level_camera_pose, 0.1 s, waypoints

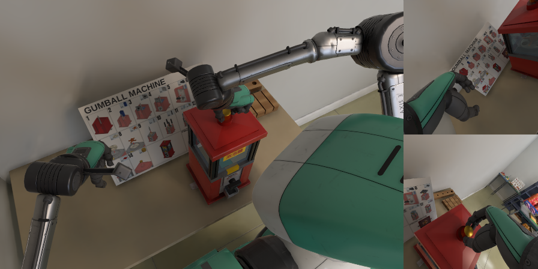R 67 567 446, 0 100 3, 67 -2 74, 21, tips 14 28 125, 24 65 125, 6 64 125, -10 42 57, -22 41 52. L -225 610 299, -1 100 1, 8 1 -100, 39, tips 14 -20 124, 24 -74 126, 7 -74 126, -10 -40 66, -21 -39 59. Base. Camera 925, 1 83 56, 100 -1 0
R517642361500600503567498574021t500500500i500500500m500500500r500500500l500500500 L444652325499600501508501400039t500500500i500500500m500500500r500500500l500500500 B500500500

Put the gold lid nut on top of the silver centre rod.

R517642362500600503567498574006t500503499i500498500r501500500l501499501 L444652325500600501508501400038i500499500
